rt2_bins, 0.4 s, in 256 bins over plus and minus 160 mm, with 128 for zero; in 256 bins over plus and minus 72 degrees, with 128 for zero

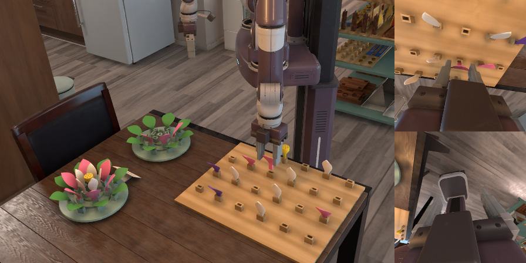R 322 -136 212, 0 0 -100, 0 -100 0, 94. L 89 453 92, 0 0 -100, 79 -61 0, 44. Base. Camera 239 1498 872, 5 -84 -54, -100 -1 -7

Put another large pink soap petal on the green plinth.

0 128 128 128 128 128 128 0 165 116 179 128 129 121 164 128 128 128
